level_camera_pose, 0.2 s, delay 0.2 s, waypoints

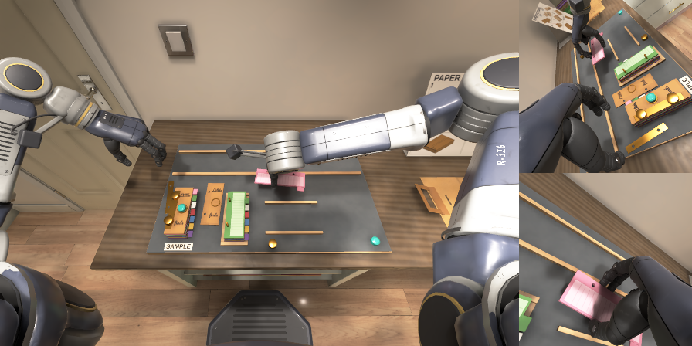R 46 496 347, 0 100 -7, 14 7 99, 50, tips 15 15 124, 24 79 126, 6 79 125, -10 42 57, -22 42 52. L -293 410 333, 0 100 0, -100 0 -9, 63, tips 15 -8 124, 24 -86 125, 7 -86 125, -10 -41 66, -21 -39 59. Base. Head 0 54. Camera 1478, 0 81 58, 100 0 0
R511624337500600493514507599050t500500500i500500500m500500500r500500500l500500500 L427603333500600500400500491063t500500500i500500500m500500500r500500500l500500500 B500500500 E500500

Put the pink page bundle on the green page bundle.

R501624327501600495454504588035t501507499i499496500m500496499l501499501 L427602333500600500400500491063t500499500r500500499 E502500
